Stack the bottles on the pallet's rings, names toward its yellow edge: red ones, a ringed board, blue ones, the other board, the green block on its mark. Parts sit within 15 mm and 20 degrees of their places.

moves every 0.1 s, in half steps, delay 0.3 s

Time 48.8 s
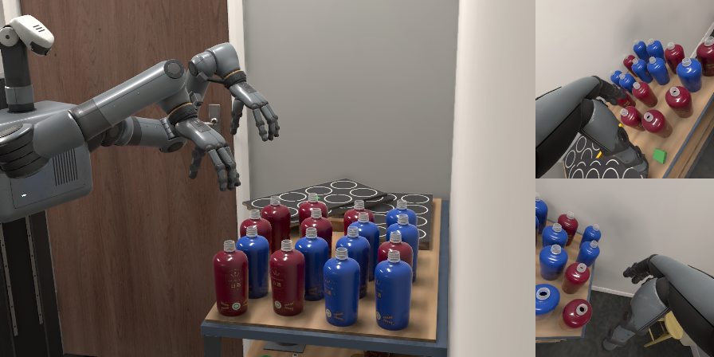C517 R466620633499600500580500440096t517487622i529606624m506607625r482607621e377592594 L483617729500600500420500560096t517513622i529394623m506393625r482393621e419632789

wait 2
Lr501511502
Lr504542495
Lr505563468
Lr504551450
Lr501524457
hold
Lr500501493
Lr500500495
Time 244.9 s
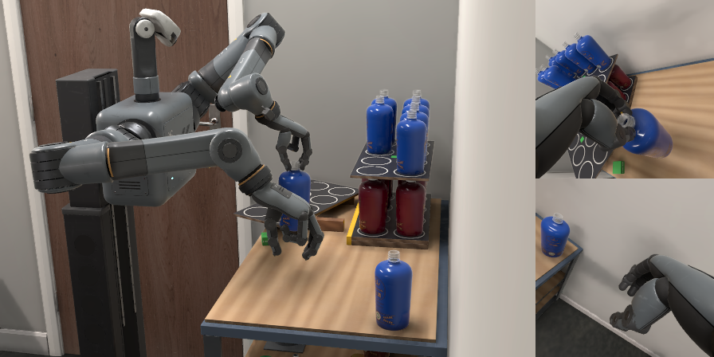C517 R508635564500600500598500480040t517518624i526575625m506575624r487540567e397598585 L516625691500600499409500459016t516469623i525436625m506437623r486458557e494555770

L569440575500516500500e472516581
L568442577500514500500e470518574
L568446580501514499500e471520564
L568448582501514499500e471522558
L565456585500514500500t504477492i499516495m500510496e471522553
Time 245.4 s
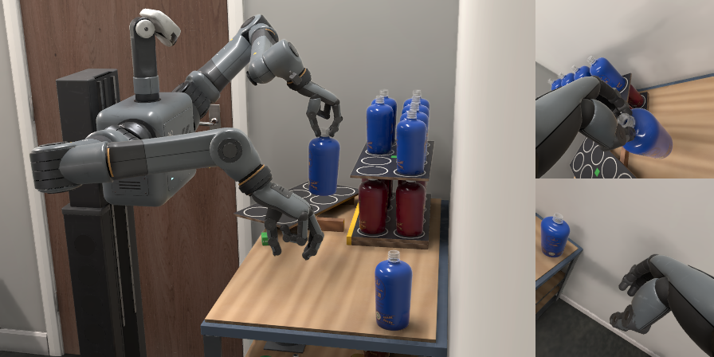C517 R508635564500600500598500480040t517518624i526575625m506575624r487540567e397598585 L536609712500600499404500472016t516469623i525436625m506437623r486458557e487560795

L561468590500514500500e470524551
L557482594501514499500e470528549
L558494598501516499500e471530544
L559500600499516499500e474528539
L559504600499514499500e478524531
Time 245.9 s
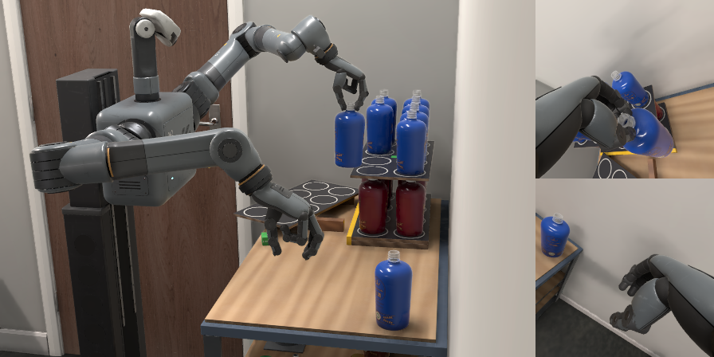C517 R508635564500600500598500480040t517518624i526575625m506575624r487540567e397598585 L554600736500600500401500486016t517469623i525436625m506437623r486458557e479566810

L559510597501514499500e483520523
L552516584501512499500
L541520564501510499500
L522522538
L507524513
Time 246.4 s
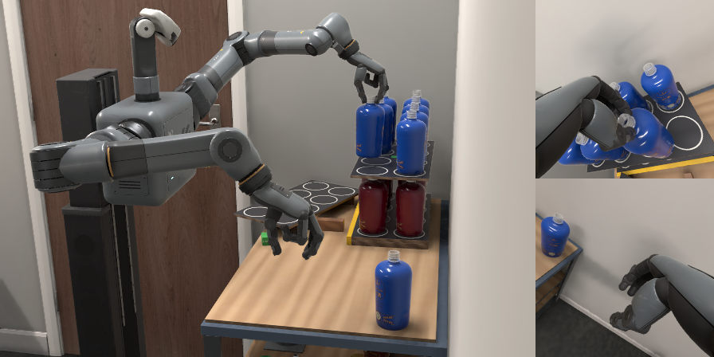C517 R508635564500600500598500480040t517518624i526575625m506575624r487540567e397598585 L571603763500600500400500500016t517470623i525436625m506437623r486458557e474573817

L500520500
L499512499
L499506499
hold
hold
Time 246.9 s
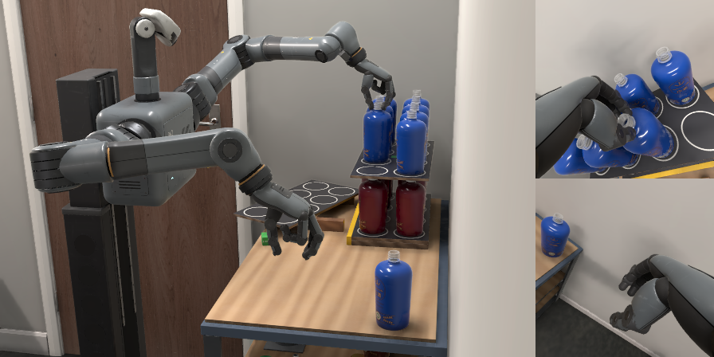C517 R508635564500600500598500480040t517518624i526575625m506575624r487540567e397598585 L574608768501600500400501502016t517470623i525436625m506438623r486458557e474575819

hold
Re499512499
Re501530496
R500500500e510544493
Re508550494
Re513556496 Le503504500
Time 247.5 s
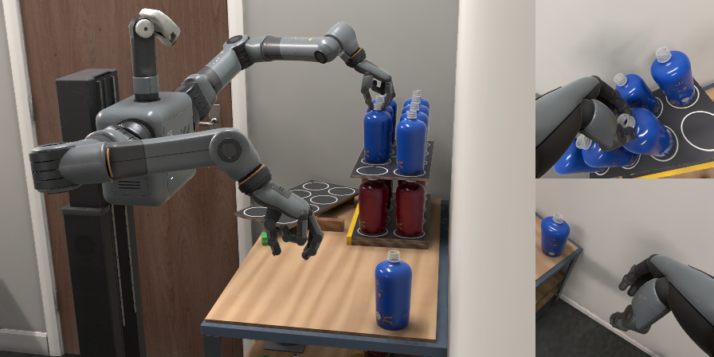C517 R508635564501600500598499480040t517518624i526575625m506575624r487540567e397601584 L574608768501600500400501502016t517470623i525436625m506438623r486458557e474575819

R499500499e520564497
Re523564500
Re525564502 Le496496499
Re520542503
hold
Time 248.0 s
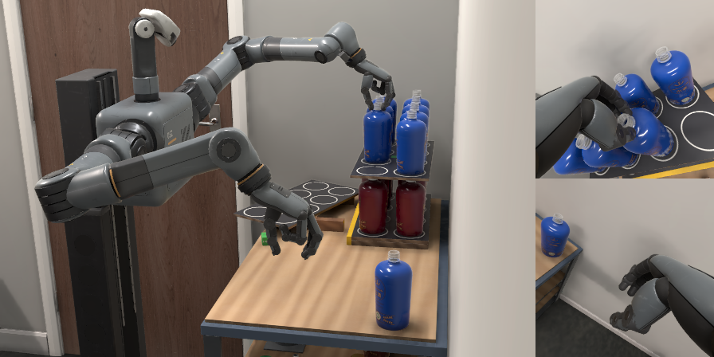C517 R508635564500600500598500480040t517518624i526575625m506575624r487540567e401617583 L574608768501600500400501502016t517470623i525436625m506438623r486458557e474576819

hold
hold
hold
R510500507500494500500 Lt503487496i499509497m500505498
R522502521500486500500 Lt500499500i500501500m500501500
R539506538500474500500 L500502500t500501500i500499500m500499500
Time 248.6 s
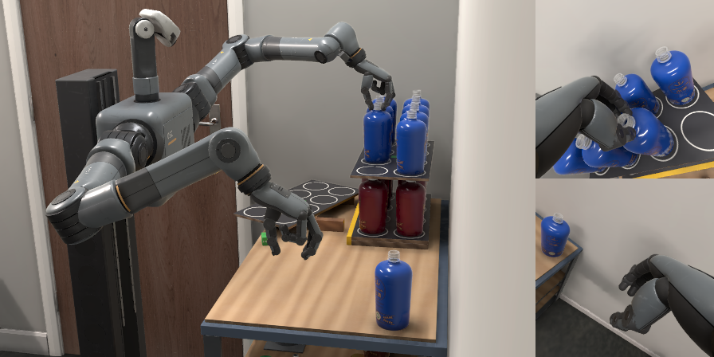C517 R508635564500600500598500480040t517518624i526575625m506575624r487540567e404623584 L574608768501600500400501502016t517470623i525436625m506438623r486458557e474575818

R556510554500460500500 L500498500t500501500i500498500m500498500
R572512567500448500500 L500484500t500501500i500498500m500498500
R582514577501442499500e589508503 L500464500t500502500i500498500m500498500
R585518582501440499500e605522513 L501432501t500508500i501492500m500492500r500501503
R585522582501438499500 L501406501500502500500t500509500i501491499m500491500r500502506
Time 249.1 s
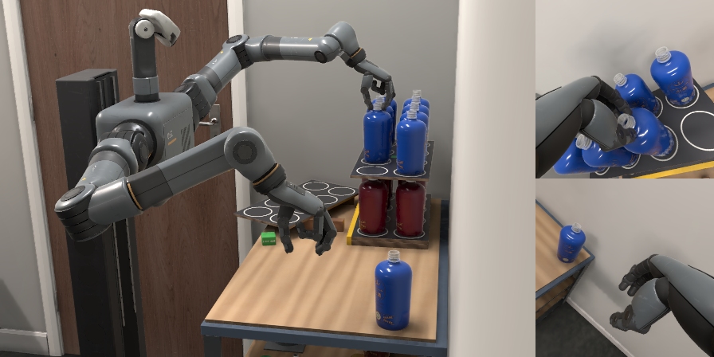C517 R518637574500600500600500505040t517518624i526575625m506575624r487540567e414620582 L574608768500600500400500502021t517472623i525434625m506435624r486458557e474575818

R583522581501438499500 L500402506500504500500r500502507
R585524582500440500500 L499412513500504500500i500498500m500496501r500501506
R583528581499440499500 L500442525500508500500r500500504
R580532578500442497500 L502474538500512500500
R573532571501450499500 L502494552500516500500
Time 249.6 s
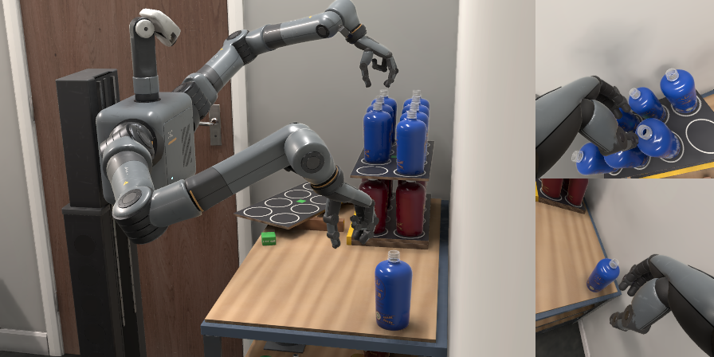C517 R542642596499600500580500560040t517518624i526575625m506575624r487540567e445625590 L574587768500600500400500504038t517481623i526425624m506426624r487460563e476570814

R560528558500458500500 L501508557500518500500r500500501
R542522540499470499500 L501518545500516500500
R523514522499482499500 L499522527500510500500
R509508508 L497514511
hold
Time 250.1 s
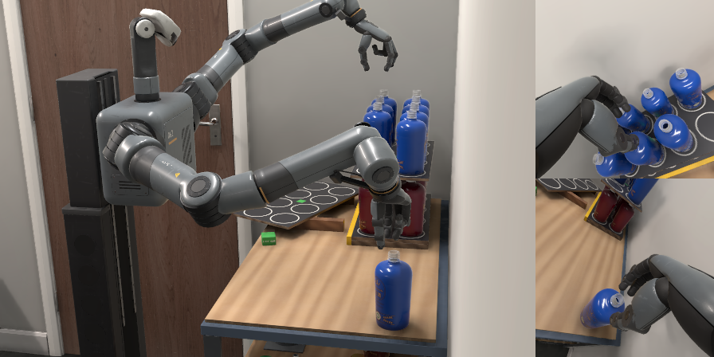C517 R562651615499600500543500590040t517518624i526575625m506575624r487540567e471620607 L575583781500600500401501517040t517481623i526425625m506425625r487460566e473572817

R500500497500500500500
hold
hold
R499508501
R499520499t500505500i500497500m500498500
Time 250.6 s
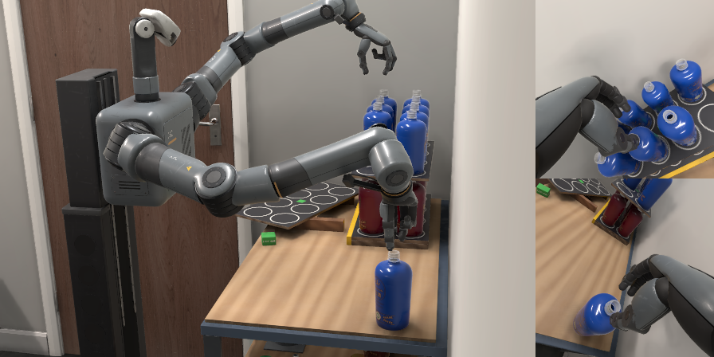C517 R564652617499600500538500592040t517518624i526575625m506575624r487540567e473619610 L574585783500600500402500520040t517481623i526425625m506425625r487460567e473573818

R499532499t500507500i500495500m500495500
R500538500i500495500
R500532503i500496500m500496500
R500524503t500506499i500497500r500500499
R499514501t500500499i500499500r500499500
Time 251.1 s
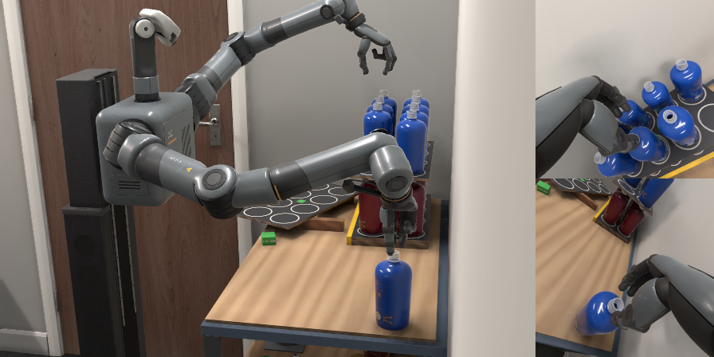C517 R564657617499600500538500592032t517523624i526571625m506572624r487540567e473622610 L574585783500600500402500520040t517481623i526425625m506425625r487460567e473573818

Rt500499500m500499500r500499500
Rr500500501
Rt500501500i500497500m500498500r500501500
Rt500505500i499495500m500496500
Ri499495500m500496500
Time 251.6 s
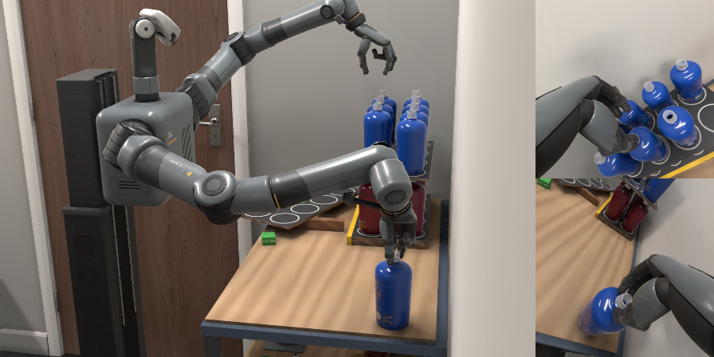C517 R564662617499600500538500592027t517525624i525568625m506569624r487540567e472624610 L574585783500600500402500520040t517481623i526425625m506425625r487460567e473573818

Rt500504500i499494500m500496500
Rt500499500i499494500m500496500
Rt500501499i500498499m500500501
Rt501512497i500495498m500496498r500500499
Rt502524493i499491497m500493497r500500497 L500500500
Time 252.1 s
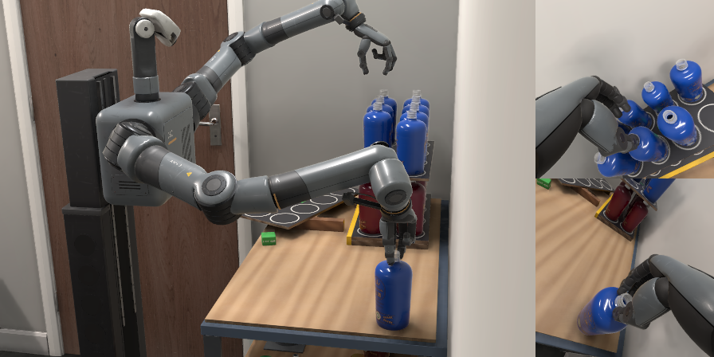C517 R564662617499600500538500592020t517527624i525563625m506564625r487541567e472624610 L574585783500600500402500520040t517481623i526425625m506425625r487460567e473573818

R500496500t503529489i499487495m500489494
R500484500t503527490i499486495r500500497
R500470500i499485494m500487494r500500497
R500462500i499485495m500487495r500500497
R499462501r500500497
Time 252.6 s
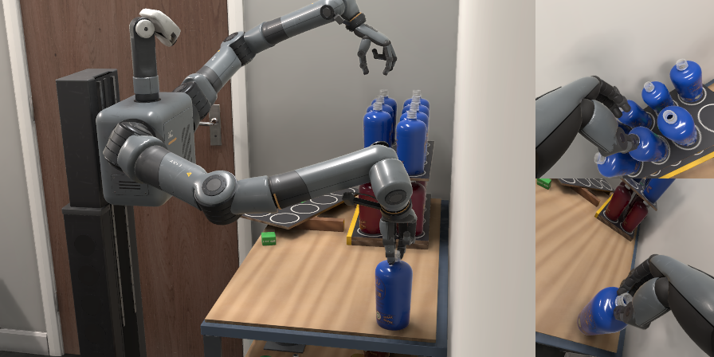C517 R564661617499600500538500592016t517531623i525563625m506564624r487541564e472623610 L575585783500600500402500520040t517481623i526425625m506425625r487460567e473573818

R499474501
Rr500501497
hold
hold
R496486510r500501498
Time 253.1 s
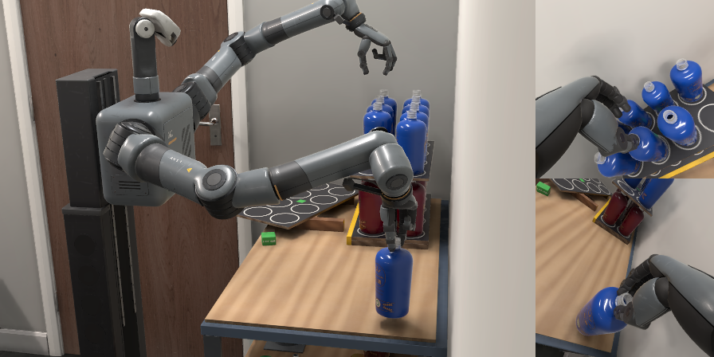C517 R564654617499600500538500592016t516530623i525562625m506564624r487541559e473621610 L575585783500600500402500520040t517481623i526425625m506425625r487460567e473573818

R492470523501504499500
R491446544501508499500
R490428562500512500500
R491420578500514500500e498488493
R494416586500514500500e501480499
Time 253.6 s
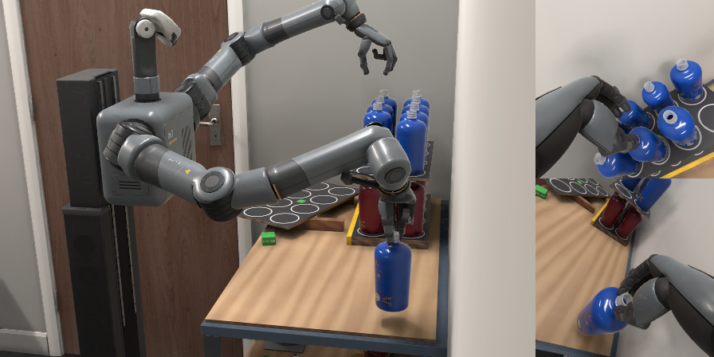C517 R563648622500600500541500591016t516530623i525562625m506564624r486542556e471622608 L575585783500600500402500520040t517481623i526425625m506425625r487460567e473573818

R497418589500514500500
R500418592500514500500
R504422593500516500500
R506426595500516500500
R506428598501514499500
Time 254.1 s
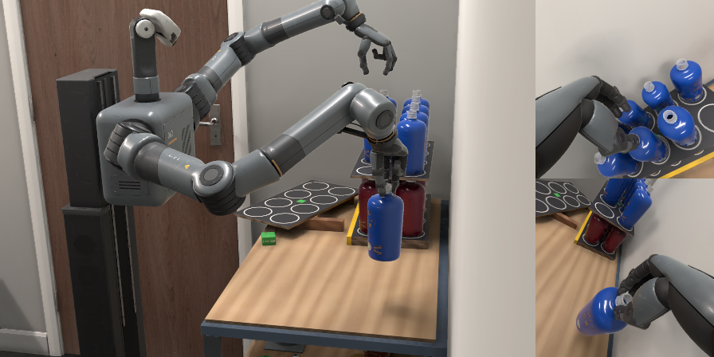C517 R562626646500600500553500585016t516530623i525562625m506564624r486542556e474616609 L575585783500600500402500520040t517481623i526425625m506425625r487460567e473573818

R506432600501514499500
R506438603500514500500
R506444606500514500500
R503458612501516499500
R502472616501516499500
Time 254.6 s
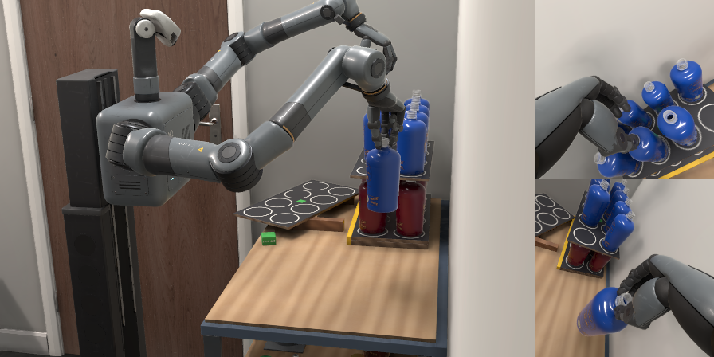C517 R565607673500600500565500576016t516530623i525562625m506564624r486542556e483607622 L575585783500600500402500520040t517481623i526425625m506425625r487460567e473573818

R502484616500514500500
R502492619499514499500
R503500620500514497500t505526490i499485494
R505502619501514499500e505478578
R505504619501516499500e503472589
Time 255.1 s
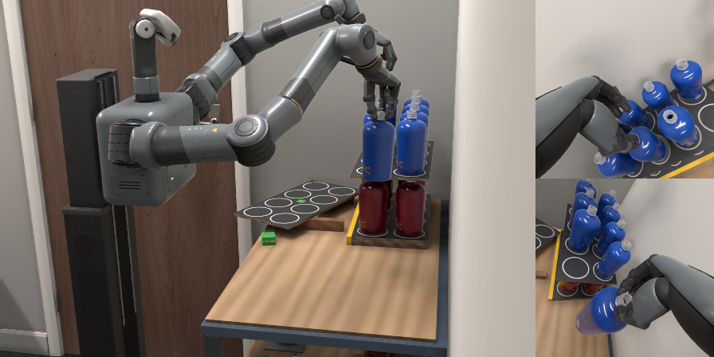C517 R566601706499600500575501566016t516530623i525562625m506564624r486542556e489599641 L575585783500600500402500520040t517481623i526425625m506425625r487460567e473573818

R503508615501514499500e496474591
R503514600501512499500
R504518579501510499500
R502522544499506499500
R500524514
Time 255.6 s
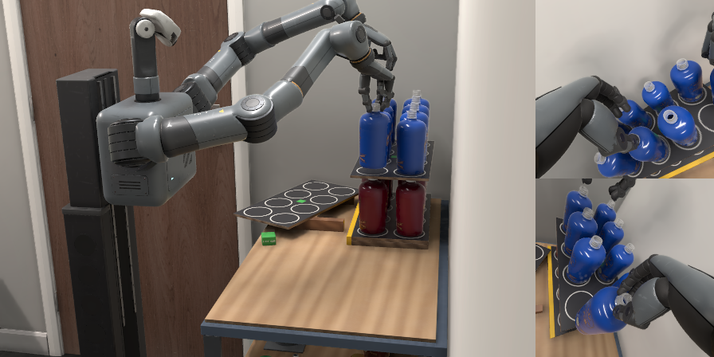C517 R568604737500600500583500556016t518530623i525562625m506563624r486542556e489592665 L575585783500600500402500520040t517481623i526425625m506425625r487460567e473573818

R501522499
R501514496
R499504499501500499500
hold
Rt502526491
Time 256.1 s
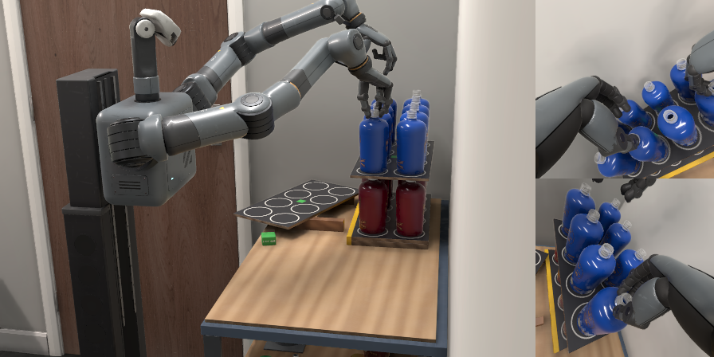C517 R568610743500600500585500553016t518530623i525562625m506563624r486542556e489594670 L575585783500600500402500520040t517481623i526425625m506425625r487460567e473573818

R500502500
R501504499t501520493i499488496m500491496
Rt501507498i500496499m500497499
R501502499t501500500i500501500m500501500
R501500499t501499500i500501500m500501500
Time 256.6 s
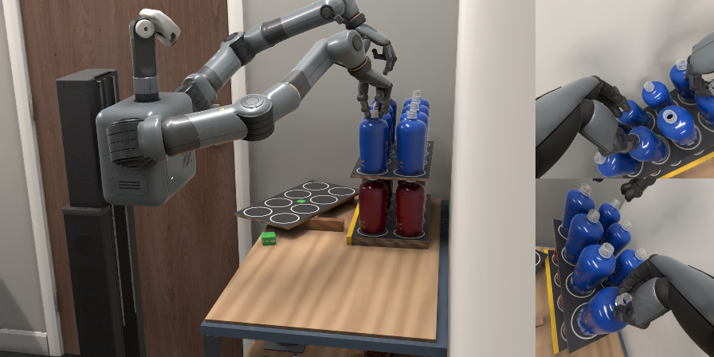C517 R568610743501600500585499553016t517530623i525562624m506563624r486542556e489595669 L574585783500600500402500520040t517481623i526425625m506425625r487460567e473573818

R501496499t500499500i500502500m500502500
R500486500t500498500i500502500m500502500
R497472500t500495500i501506500m500506500r500499502
R490456502t499489500i501510500m500509500r500499505
R482446505t499492500m500508500r500499505
R477458503r500499506
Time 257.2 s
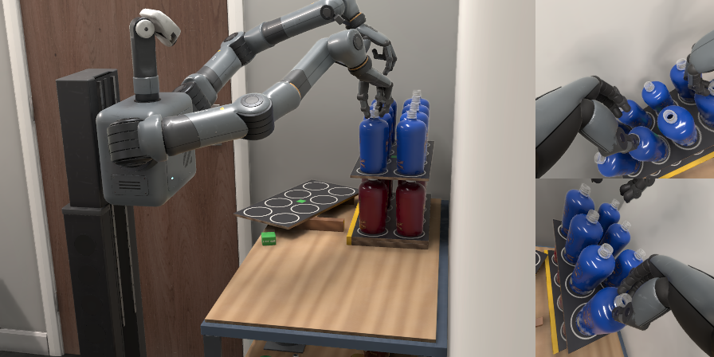C517 R568608743500600500585500553023t518527624i525566625m506566625r486542556e488593671 L575585783500600500402500520040t517481623i526425625m506425625r487460567e473573818

R477476503t500499500r500499505
R486490500r500499504
hold
Rr500500501
Rr500500501
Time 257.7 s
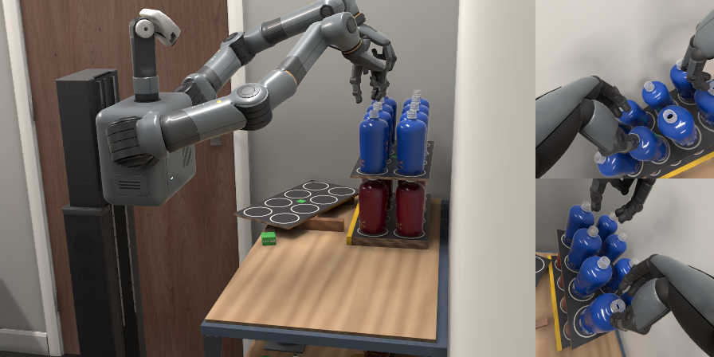C517 R563598744501600500584499553040t517518624i526575625m506575625r487540565e488589671 L574585783500600500402500520040t517481623i526425625m506425625r487460567e473573818

R499500501 B499500500
B491500500
B477500500
R493496502500500500500 B462500501
B452500501
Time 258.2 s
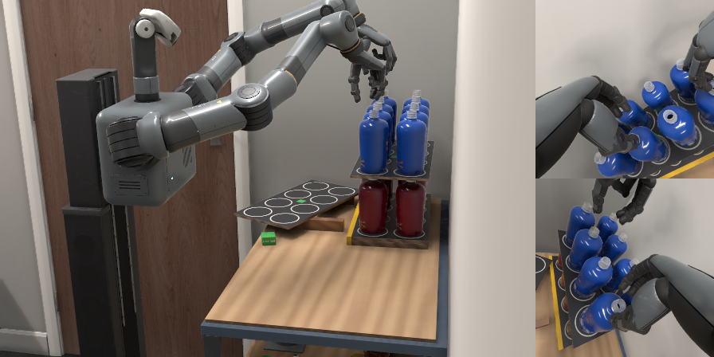C517 R563598744500600500585500553041t517518624i526575625m506575625r487540567e486589671 L574585783500600500402500520040t517481623i526425625m506425625r487460567e471573818

B447500502
B449500502
R503502497 B457500501
B471500500
B486500500
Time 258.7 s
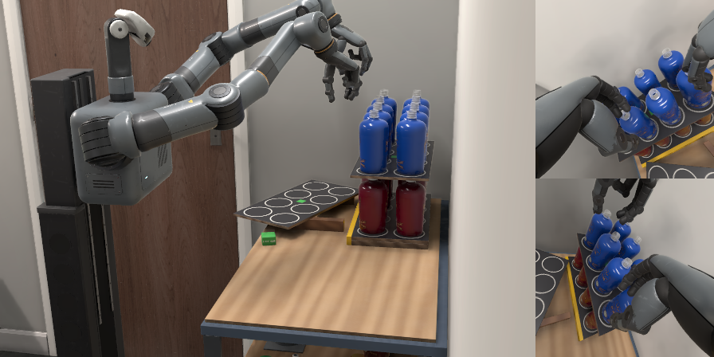C517 R539597750500600500584500554041t517518624i526575625m506575625r487540567e461588677 L550584789501600500402501520040t517481623i526425625m506425625r487460567e446573824

hold
hold
hold
hold
hold
